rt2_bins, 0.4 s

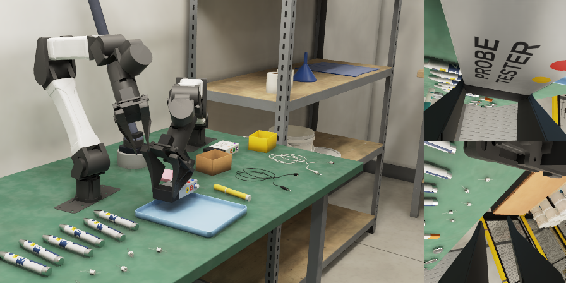R 270 -368 190, 53 -34 -78, 76 61 25, 26. L 282 -282 58, -4 -65 -75, 100 -6 0, 56. Camera 983 -1456 582, -42 86 -28, 89 45 3

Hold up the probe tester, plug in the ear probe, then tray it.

0 128 128 128 128 128 128 165 129 126 106 132 130 127 99
